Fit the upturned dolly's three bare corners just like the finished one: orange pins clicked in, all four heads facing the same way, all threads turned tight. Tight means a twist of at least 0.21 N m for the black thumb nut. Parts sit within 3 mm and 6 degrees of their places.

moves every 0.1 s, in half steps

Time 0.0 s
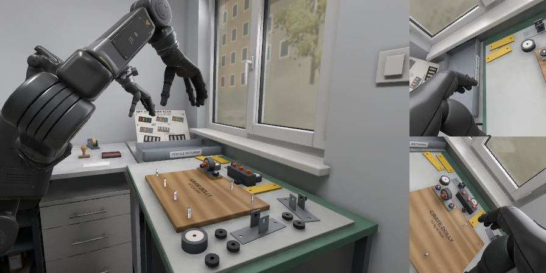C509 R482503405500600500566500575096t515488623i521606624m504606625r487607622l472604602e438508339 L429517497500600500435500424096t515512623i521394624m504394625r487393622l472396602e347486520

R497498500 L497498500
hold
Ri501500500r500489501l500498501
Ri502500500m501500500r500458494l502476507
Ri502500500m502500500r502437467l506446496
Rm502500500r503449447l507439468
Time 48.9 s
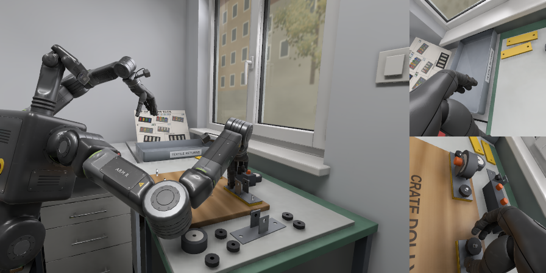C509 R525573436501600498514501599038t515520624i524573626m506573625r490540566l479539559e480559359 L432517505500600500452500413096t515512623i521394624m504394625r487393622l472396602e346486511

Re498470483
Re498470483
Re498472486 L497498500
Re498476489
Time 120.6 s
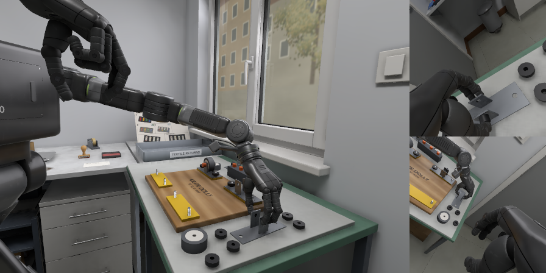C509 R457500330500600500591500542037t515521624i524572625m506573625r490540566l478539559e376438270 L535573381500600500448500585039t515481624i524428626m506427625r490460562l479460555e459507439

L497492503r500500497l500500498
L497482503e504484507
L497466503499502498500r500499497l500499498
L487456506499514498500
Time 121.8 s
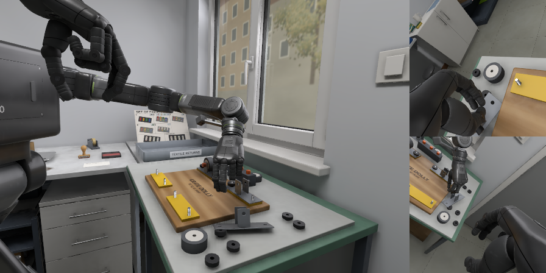C509 R457500330500600500591500542037t515521624i524572625m506573625r490540566l478539559e376438270 L510558390501600500532500595004t517459620i522442623m506440623r490458558l479459552e459501457

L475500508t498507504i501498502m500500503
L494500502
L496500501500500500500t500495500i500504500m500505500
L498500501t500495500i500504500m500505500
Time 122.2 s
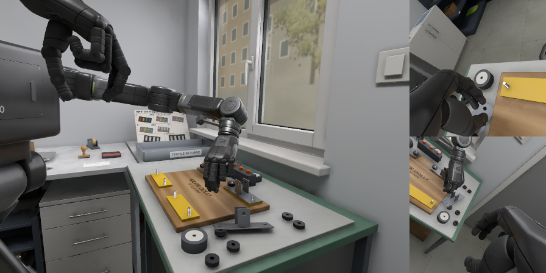C509 R457500330500600500591500542037t515521624i524572625m506573625r490540566l478539559e376438270 L507559391500600500540500592011t515466624i523440625m506440626r490460566l479461560e459501457

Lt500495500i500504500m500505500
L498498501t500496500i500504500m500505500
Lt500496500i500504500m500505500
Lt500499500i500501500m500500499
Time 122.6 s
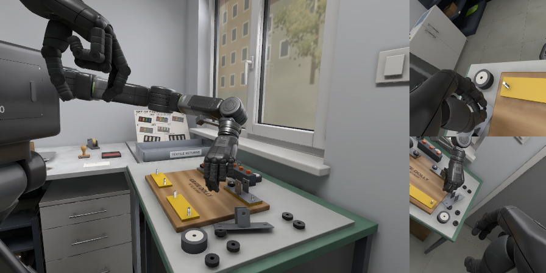C509 R457500330500600500591500542037t515521624i524572625m506573625r490540566l478539559e376438270 L507559391500600500540500592000t515460624i524445625m506447626r490460566l479461560e459501457

L498486501t500509500i500492500m500491500
L498472501t500515500i500486500m500484500
L504464499497496500500t500519500i500482500m500482500
L513468497494490502500t500519500i500482500m500482500
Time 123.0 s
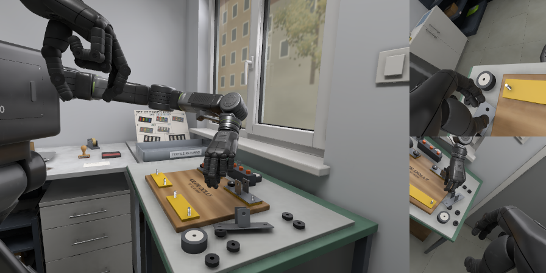C509 R457500330500600500591500542037t515521624i524572625m506573625r490540566l478539559e376438270 L507555391500600499539501592025t515473624i524433625m506433625r490460566l479461560e459500458

L529484494487478503500t500515500i500486500m500486500
L542504488480464507500
L554518486472454508500
L559522483469448503500
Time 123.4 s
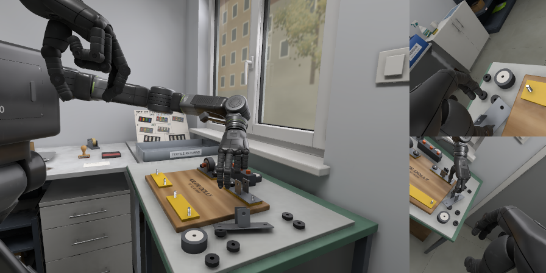C509 R457500330500600500591500542037t515521624i524572625m506573625r490540566l478539559e376438270 L516554388497599486517515597054t515487624i524419625m506419625r490460566l479461560e459503456

L554520486472454501500
L539514490479464500500
L522506495487478498500e497512508
hold
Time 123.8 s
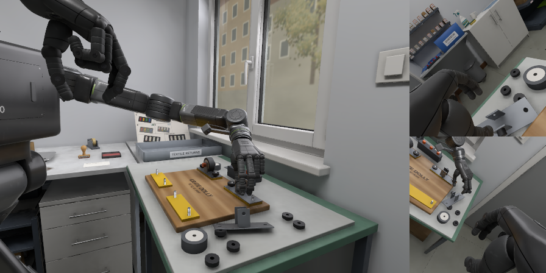C509 R457500330500600500591500542037t515521624i524572625m506573625r490540566l478539559e376438270 L525558385502595470491530595054t515488624i524419625m506419625r490460566l479461560e457509458

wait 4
L497498500
hold
L497498500
hold
hold
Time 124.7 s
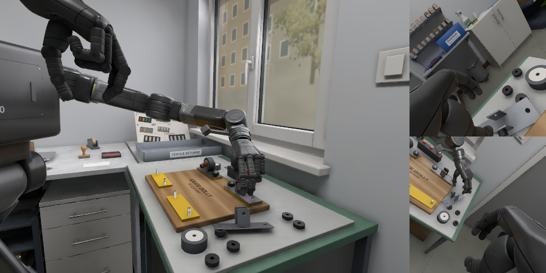C509 R457500330500600500591500542037t515521624i524572625m506573625r490540566l478539559e376438270 L525558385503595470491530595054t515488624i524419625m506419625r490460566l479461560e457509458

L497518500
L498540501498502501500
L497552503
L498552501
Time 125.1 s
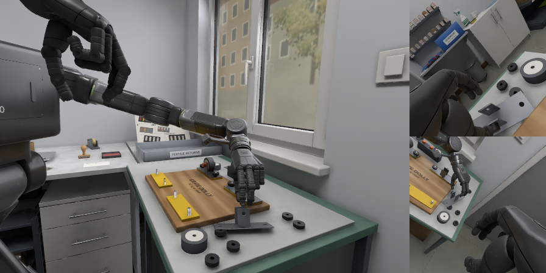C509 R457500330500600500591500542037t515521624i524572625m506573625r490540566l478539559e376438270 L525566385502595469491531595054t515488624i524419625m506419625r490460566l479461560e457513455

L498546501
L497534500
L498518501
hold
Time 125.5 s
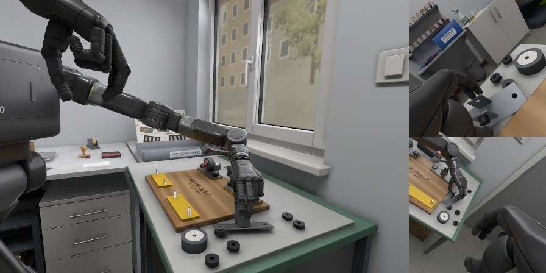C509 R457500330500600500591500542037t515521624i524572625m506573625r490540566l478539559e376438270 L525573385502595469491531595054t515488624i524419625m506419625r490460566l479461560e456516451

L498498501
hold
Lt500496500i500503500m500503500
Lt500494500i500505500m500505500
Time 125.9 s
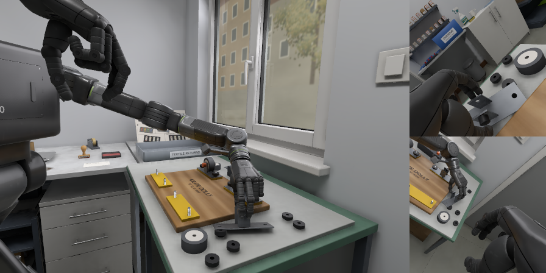C509 R457500330500600500591500542037t515521624i524572625m506573625r490540566l478539559e376438270 L525573385502595469491531595051t515486624i524421625m506420625r490460566l479461560e456516451

Lt500494500i500505500m500505500
L498496501499500498500t500495500i500505500m500505500
Lt500501500i500505500m500505500
Li500505500m500505500
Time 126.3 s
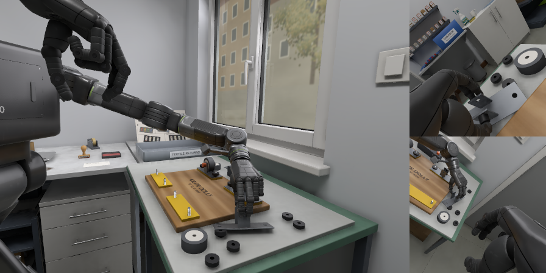C509 R457500330500600500591500542037t515521624i524572625m506573625r490540566l478539559e376438270 L525573385503595469491531595043t515484625i524426625m506426625r490460566l479461560e456517451

Lt500497500i500501500m500501500
Lt501487498i500504499m500504498r500500498l500500498
Lt501479496i499508498m500508497r500500497
Lt501478495i499510498m500510497l500500497
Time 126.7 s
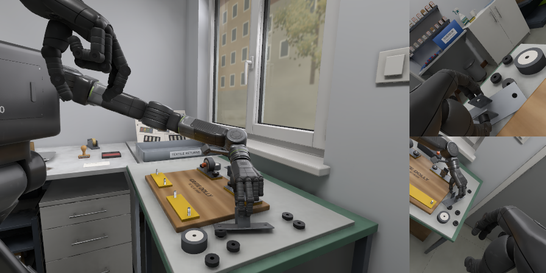C509 R457500330500600500591500542037t515521624i524572625m506573625r490540566l478539559e376438270 L525573385503595469491531595039t515481624i524427625m506427625r490460564l479461558e456517451

Lt501478495i499512498m499511497r500500497
Lr500500497l501499498
Ll501499498
L497494500t502478495m500511497r500500497l501499498
L497490500
L497476503r500499497l500500498
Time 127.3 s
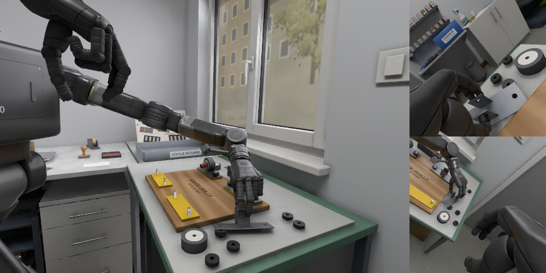C509 R457500330500600500591500542037t515521624i524572625m506573625r490540566l478539559e376438270 L525572385503595469491531595039t515481624i524428625m506427625r490460559l479459554e456516452

L495464504502504499500
L482456507504518499500r500499498l500500498
L466454513508536501500e513462491
L448456519513552500500
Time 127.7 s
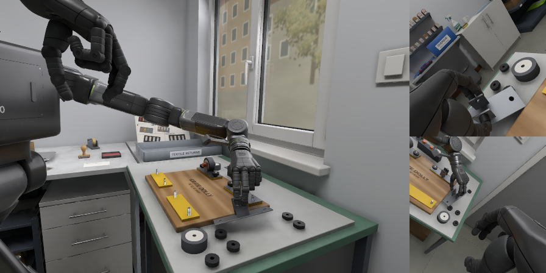C509 R457500330500600500591500542037t515521624i524572625m506573625r490540566l478539559e376438270 L521565386499596472504528596039t516481624i524427626m506428625r490459557l479459552e457512453

L433462523517562498500m500509498r500499499l500499499
L420474529520568496500
L415488533519570494500
L415498536518568493500t498477495i499513497r499499499e500482518
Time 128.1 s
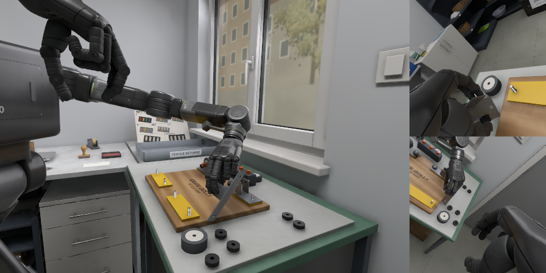C509 R457500330500600500591500542037t515521624i524572625m506573625r490540566l478539559e376438270 L507559390493598484547517587041t515482625i524426626m506426625r490458556l478458551e458506454

L415500536518568490500
L415498531515566490500t503480495i499509498m500511497
L422500525512562490500t502491498i500505500m500507499
L438502519509548492500t500512505i501495503m500497503r500503510l501503509
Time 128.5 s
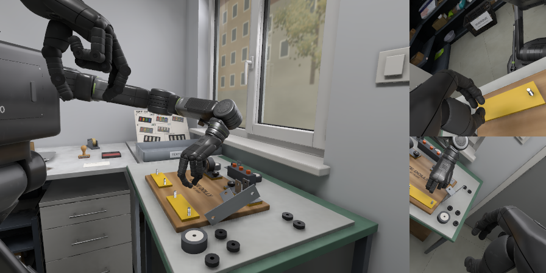C509 R457500331500600500591500542037t515521624i524572625m506573625r490540566l478539559e376438270 L490559398497600497582504557002t516457619i522440623m506440622r490457556l478458551e458503461

L467500510505524496500t499511505i501498502m500499503
L487498503502508499500t499507504i501500501m500501502
Lt499498501i500504500r500500503
Lt500495500i500504500m500505500
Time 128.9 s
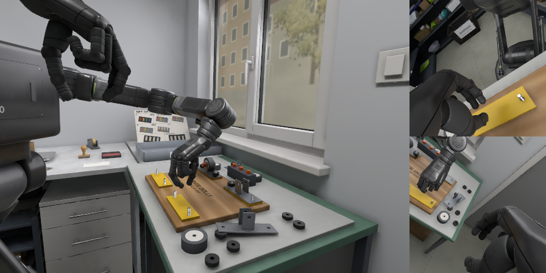C509 R457500330500600500591500542037t515521624i524572625m506573625r490540566l478539559e376438270 L486559399499600499588501548012t515466624i524439625m506440625r490460566l479462560e457503462

Lt500495500i500504500m500505500
Lt500495500i500504500m500505500
Lt500496500i500504500m500505500
Lt500496500i500504500m500505500
